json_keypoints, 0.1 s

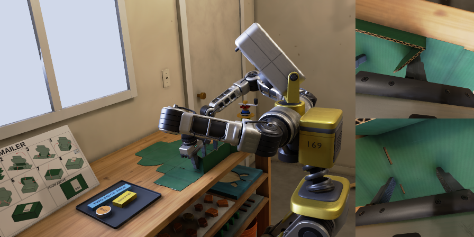R 463 -117 15, 1 0 -100, 4 100 0, 93. L 424 73 29, -5 -16 -99, 3 99 -16, 0. Base. Camera -277 1074 622, 59 -76 -29, -80 -59 -10
{"right": {"points": [461.6, -117.3, 134.7, 460.5, -173.7, 14.7, 465.4, -60.9, 14.8]}, "left": {"points": [429.6, 92.3, 147.2, 424.1, 82.9, 27.3, 423.4, 63.1, 30.5]}, "base": [0.0, 0.0, 0.000]}

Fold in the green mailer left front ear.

{"right": {"points": [461.7, -118.7, 116.7, 460.8, -174.8, -3.5, 464.0, -61.8, -3.1]}, "left": {"points": [421.6, 70.0, 142.0, 413.1, 60.5, 22.2, 412.4, 40.7, 25.5]}, "base": [0.0, -0.1, 0.000]}
